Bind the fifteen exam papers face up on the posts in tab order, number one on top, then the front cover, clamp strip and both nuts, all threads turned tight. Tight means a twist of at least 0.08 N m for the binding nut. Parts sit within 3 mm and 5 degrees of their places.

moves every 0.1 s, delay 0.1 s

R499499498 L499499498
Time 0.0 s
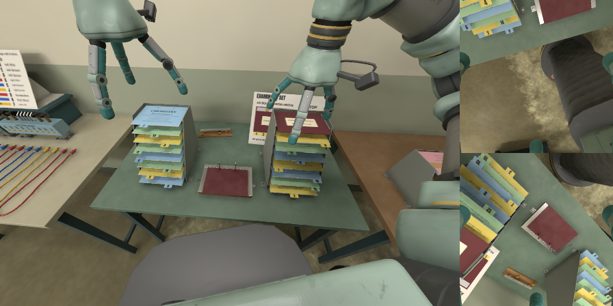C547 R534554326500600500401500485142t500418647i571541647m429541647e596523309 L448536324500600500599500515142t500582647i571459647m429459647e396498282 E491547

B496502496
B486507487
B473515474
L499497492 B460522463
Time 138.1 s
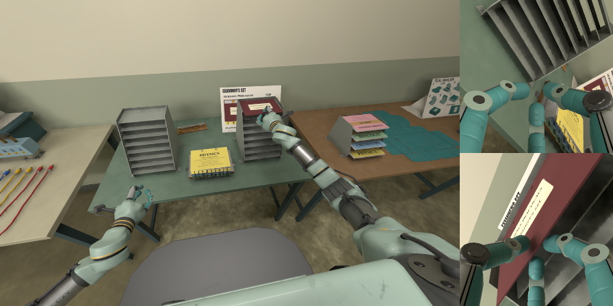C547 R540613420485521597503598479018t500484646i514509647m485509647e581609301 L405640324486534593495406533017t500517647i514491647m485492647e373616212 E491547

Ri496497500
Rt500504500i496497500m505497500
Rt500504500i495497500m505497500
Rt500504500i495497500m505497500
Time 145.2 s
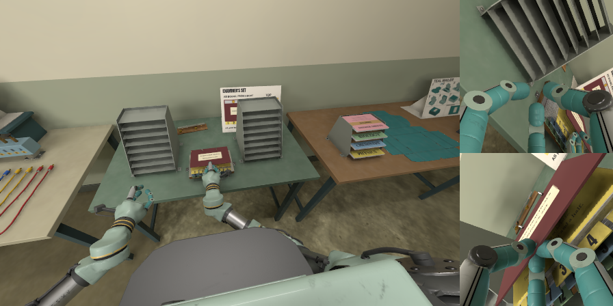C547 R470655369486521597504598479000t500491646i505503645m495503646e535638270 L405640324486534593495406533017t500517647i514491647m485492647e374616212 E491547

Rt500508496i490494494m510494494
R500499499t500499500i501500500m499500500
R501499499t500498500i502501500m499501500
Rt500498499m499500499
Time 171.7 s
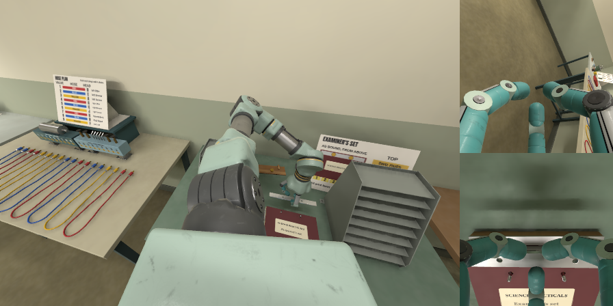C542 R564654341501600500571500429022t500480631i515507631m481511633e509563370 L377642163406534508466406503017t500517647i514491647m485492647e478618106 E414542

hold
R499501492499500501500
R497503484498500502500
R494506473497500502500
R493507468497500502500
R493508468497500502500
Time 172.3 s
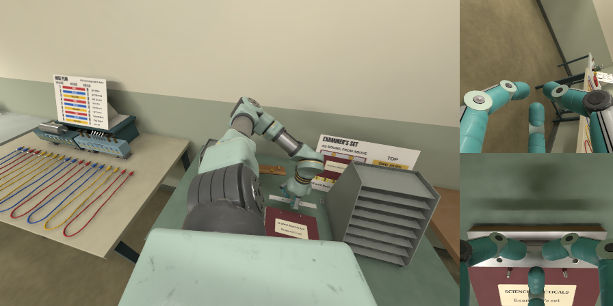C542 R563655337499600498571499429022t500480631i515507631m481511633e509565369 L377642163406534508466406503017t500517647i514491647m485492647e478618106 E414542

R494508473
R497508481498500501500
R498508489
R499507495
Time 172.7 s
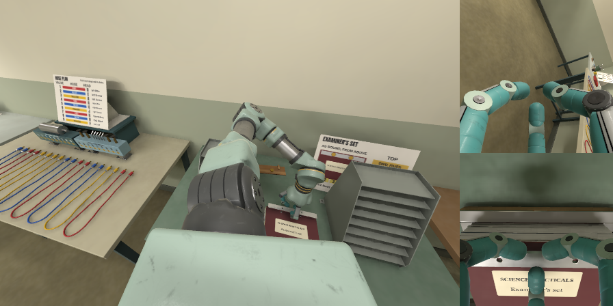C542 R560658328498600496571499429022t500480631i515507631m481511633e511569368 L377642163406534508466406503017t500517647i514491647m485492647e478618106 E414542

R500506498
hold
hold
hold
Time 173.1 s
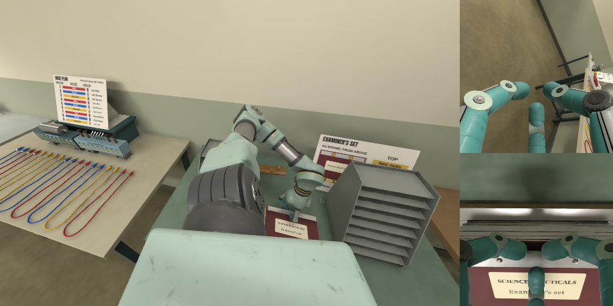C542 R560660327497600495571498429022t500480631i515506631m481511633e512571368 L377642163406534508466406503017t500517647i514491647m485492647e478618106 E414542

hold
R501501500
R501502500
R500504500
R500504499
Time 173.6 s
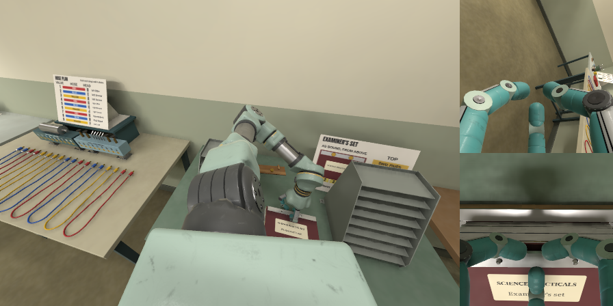C542 R560661327497600495571498429022t500481631i515506631m481511633e512571368 L377642163406534508466406503017t500517647i514491647m485492647e478618106 E414542

Rt500498500i501503500m502499498
Rt500494501i506506501m498501500
Rt500492502i509508502m495503501
R501501500m494503501
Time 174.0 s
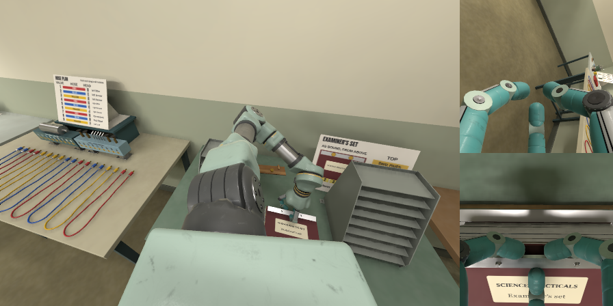C542 R560661327497600495571498429028t500477632i517510631m481511632e512572368 L377642163406534508466406503017t500517647i514491647m485492647e478618106 E414542

Rm495503501
Rt500499500m498501500
hold
R501498499t500501500i500499500m501499500
R501494499t500501500
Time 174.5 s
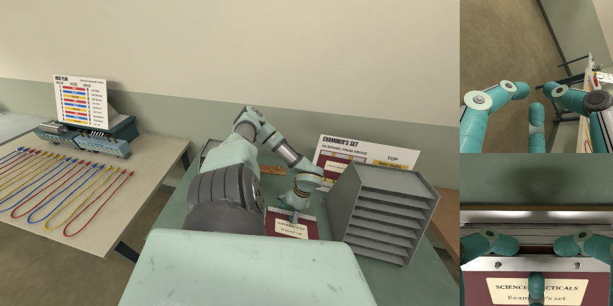C542 R560662327497600495571498429040t500472633i524514633m476514633e512572368 L377642163406534508466406503017t500517647i514491647m485492647e478618106 E414542

R500488501500503500500t500504500i497498500m504498500
R499482509500519499500t500502499i497499499m502499499
R497479520501536498500t500504498i495498497m504498497
R496483535501535498500t500500499i499499500m501499500
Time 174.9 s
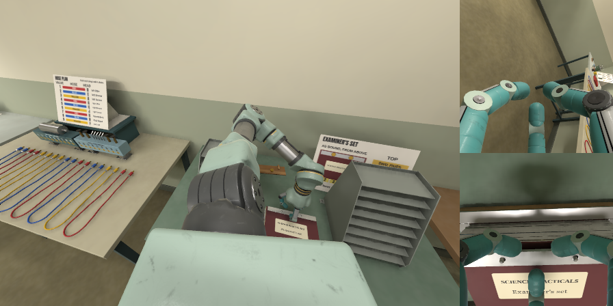C542 R560658328497600495564498423034t500475632i521512632m478513632e511570368 L377642163406534508466406503017t500517647i514491647m485492647e478618106 E414542

R495491546501523499500t500501499i497498499m503498499
R496501556501509499500t500499501i500500501m500500501
R498509561t500502500i497498499m503499499
R500513563501501499500t500500501i500500501m500500501
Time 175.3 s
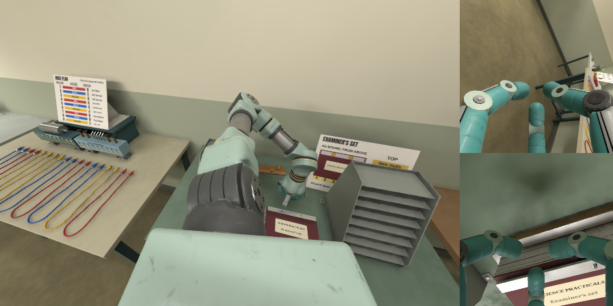C542 R559656343498600497542498409030t500476632i519511632m480511631e507561370 L377642163406534508466406503017t500517647i514491647m485492647e478618106 E414542

R501514564i501501501m499500501
R501514564502500499500
R501514564
R500515564
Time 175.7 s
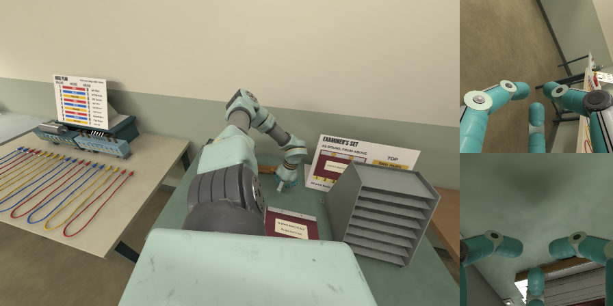C542 R559661363499600497542498409030t500476632i520512632m480511632e505558370 L377642163406534508466406503017t500517647i514491647m485492647e478618106 E414542

R501515563502500500500
R501515563
R501515563502500499500
R501514561
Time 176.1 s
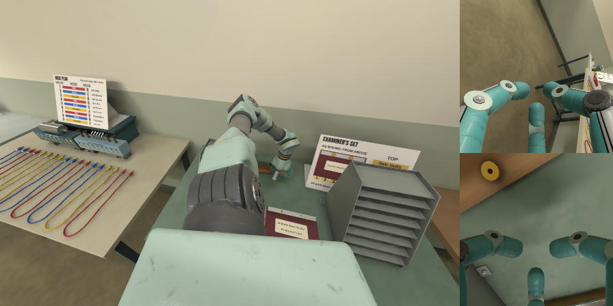C542 R559666383499600499542499409031t500476632i520512632m480511632e507562370 L377642163406534508466406503017t500517647i514491647m485492647e478618106 E414542

R500513557
R500510545
R500507533
R500504519
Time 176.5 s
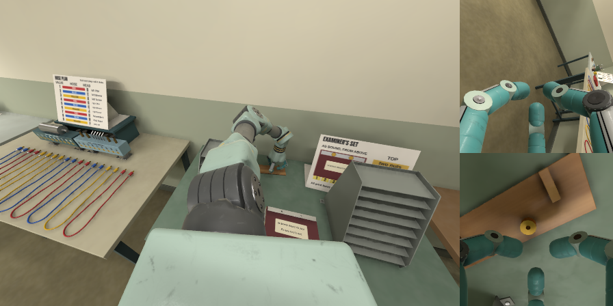C542 R560670400500600499542499409031t500476632i520512632m480511632e511572368 L377642163406534508466406503017t500517647i514491647m485492647e478618105 E414542

hold
hold
R501498500501500500500
hold
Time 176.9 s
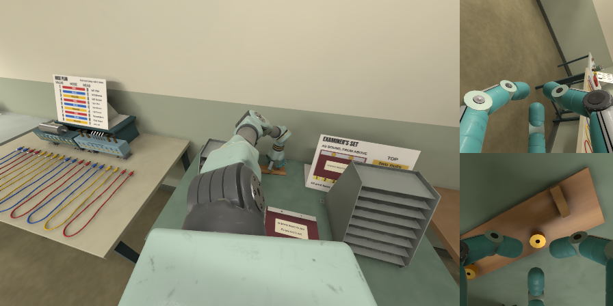C542 R559671404500600499542500409031t500476632i520512632m480511632e514575366 L377642163406534508466406503017t500517647i514491647m485492647e478618105 E414542

hold
R501504499
R501511499
R501518498
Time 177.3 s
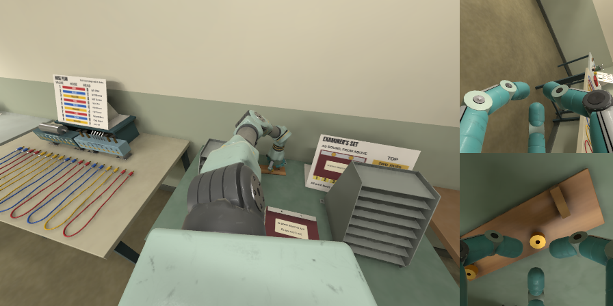C542 R560672404500600500542500409031t500476632i520512632m480511632e514575366 L377642163406534508466406503017t500517647i514491647m485492647e478618105 E414542

R501521498
R501519498
R501514499t500504500i497498500m504498500
R501508499t500505500i496497500
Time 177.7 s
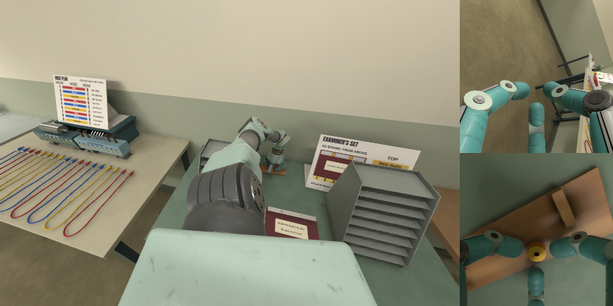C542 R560678404500600500542500409031t500476632i520512632m480511632e516581364 L377642163406534508466406503017t500517647i514491647m485492647e478618105 E414542

Rt500505500m504498500
Rt500504500i496498500m504498500
Rt500503500i496498500m504498500
Rt500503500i496498500m504498500
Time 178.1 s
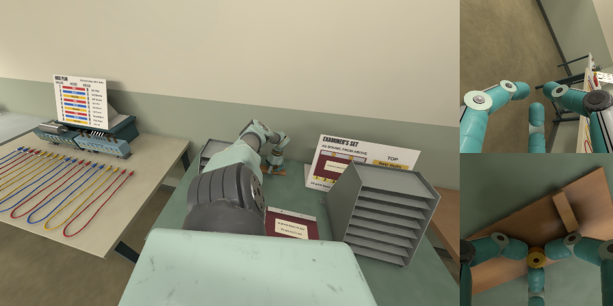C542 R560680404500600500542500409020t500482632i515509632m484509632e517583363 L377642163406534508466406503017t500517647i514491647m485492647e478618106 E414542

Rt500504500i498499500m501500500
Rt500500499i498499498m502499498
Rt500502497i495497496m505497496
Rt500503496i493496494m508495494
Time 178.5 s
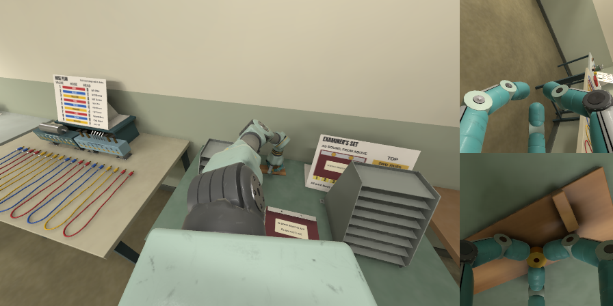C542 R560680404500600500542500409017t500484633i514508633m485509633e517583363 L377642163406534508466406503017t500517647i514491647m485492647e478618106 E414542

R500498499t500504497i494496496m507496496
R500493499
R501488497500497500500
R502481491500482500500
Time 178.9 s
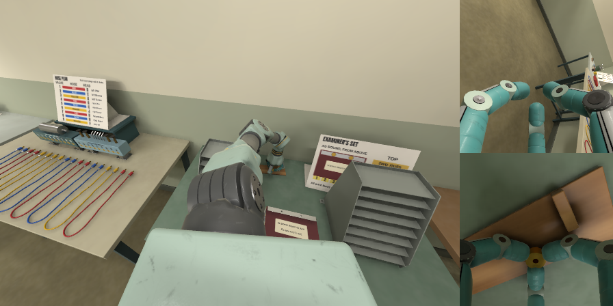C542 R560679404500600500542500409015t500484631i513507631m486507632e517583363 L377642163406534508466406503017t500517647i514491647m485492647e478618105 E414542

R503476482500464500500
R505474470500452500500
R506475460500448500500
R507477453500447500500
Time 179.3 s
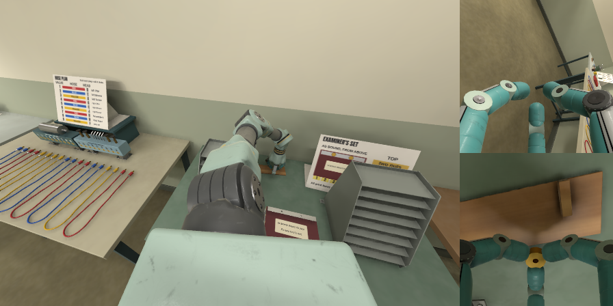C542 R561673398500600500571500429015t500484631i513507631m487507632e513575366 L377642163406534508466406503017t500517647i514491647m485492647e478618105 E414542

R508478449500446500500
R509479446499445500500
R509478443499444500500
R509478442499443500500
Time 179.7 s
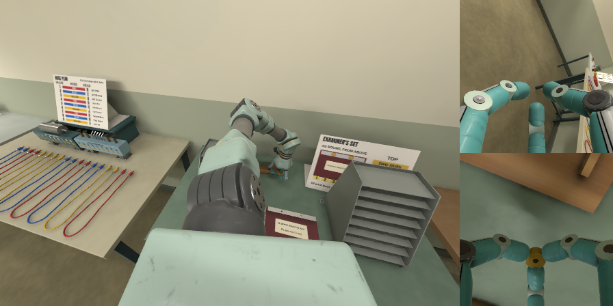C542 R563666383500600500598500480015t500484631i513507631m487507632e509566369 L377642163406534508466406503017t500517647i514491647m485492647e478618106 E414542

R510478441500442500500
R510477440499440501500
R510477438499439501500
R511476436499437500500
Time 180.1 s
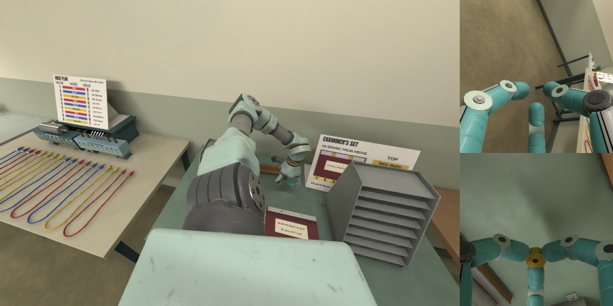C542 R566660364500600500591500541015t500484631i513507631m487507632e508562370 L377642163406534508466406503017t500517647i514491647m485492647e478618106 E414542

R510476434500435500500
R510476433500434500500
R508478434500433500500
R507482436500433500500
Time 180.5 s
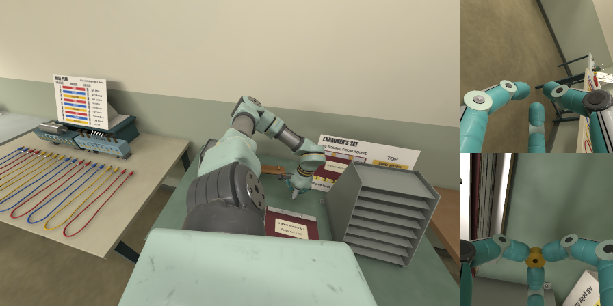C542 R568652344500600500544500590015t500484631i513507631m487507632e510563369 L377642163406534508466406503017t500517647i514491647m485492647e478618106 E414542

R504489442500433500500
R502497452499433500500e516525492
R501503465499436500500e512525492
R500507479499446500500
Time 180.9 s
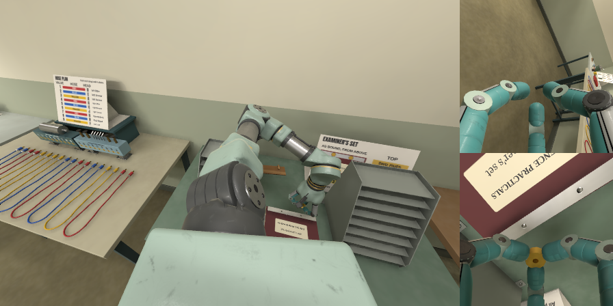C542 R569649327501600500473500596015t500484631i513507631m487507632e515569367 L377642163406534508466406503017t500517647i514491647m485492647e478618106 E414542

R500507490499459500500
R501505496500476500500
R501502498500488500500
R501500499
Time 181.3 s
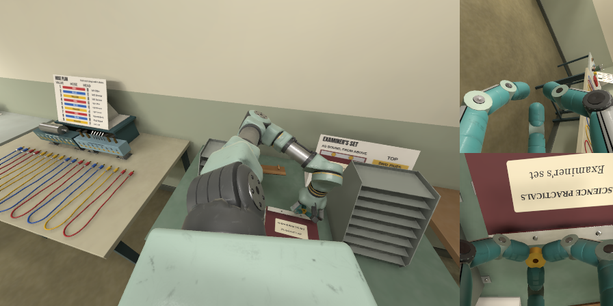C542 R569652323501600500435501576015t500484631i513507631m487507632e517575366 L377642163406534508466406503017t500517647i514491647m485492647e478618106 E414542

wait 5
R500499500
hold
hold
hold
R500503499500492500500
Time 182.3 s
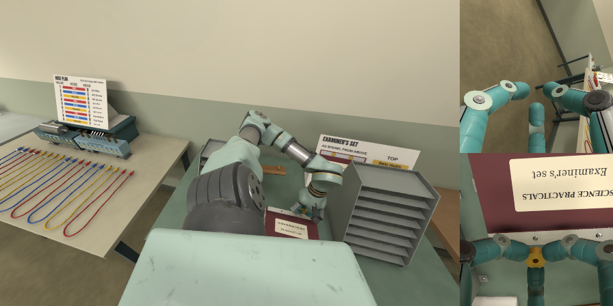C542 R569652323501600500433501575015t500484631i513507631m487507632e517575366 L377642163406534508466406503017t500517647i514491647m485492647e478618106 E414542

R500508499500485500500
R500514499500479500500
R500517499500478500500
R500517499500483500500
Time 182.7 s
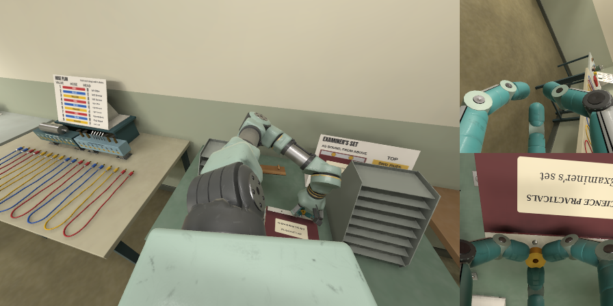C542 R569655323501600500423501564015t500484631i513507631m487507632e517576366 L377642163406534508466406503017t500517647i514491647m485492647e478618106 E414542

R500514499
R501510499
R500506499
hold
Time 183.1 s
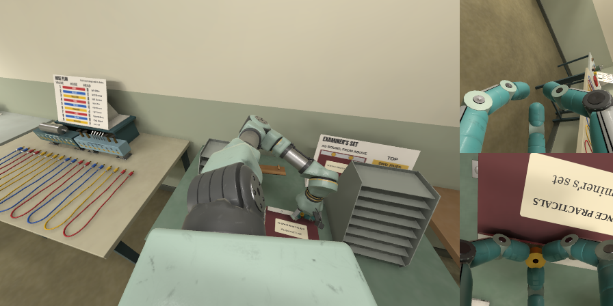C542 R569659323501600500416501554015t500484631i513507631m487507632e517579365 L377642163406534508466406503017t500517647i514491647m485492647e478618106 E414542

hold
hold
R500500499500523500500
R500500500500546500500i496496497
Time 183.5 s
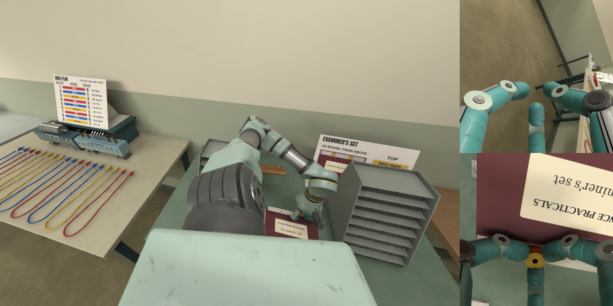C542 R569660323501600500416501555015t500484631i513507631m486507632e517579365 L377642163406534508466406503017t500517647i514491647m485492647e478618106 E414542

R501500500501566500500
R501500500501573500500
R501500499500575500500
R501499499500576500500
